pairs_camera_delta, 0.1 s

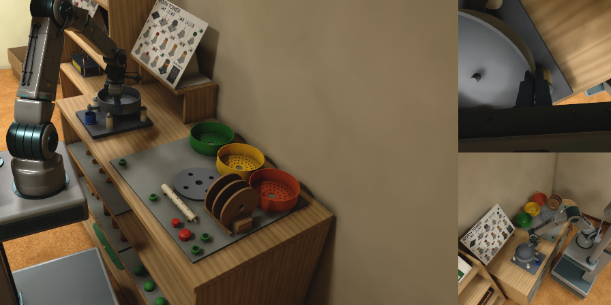R -455 -180 1645, -11 81 57, 13 58 -80, 2. Camera 942, 11 -82 -57

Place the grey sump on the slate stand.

position x=+0 y=-1 z=+0 rotation rx=+0.6 ry=-0.1 rz=+0.2 grip=+22
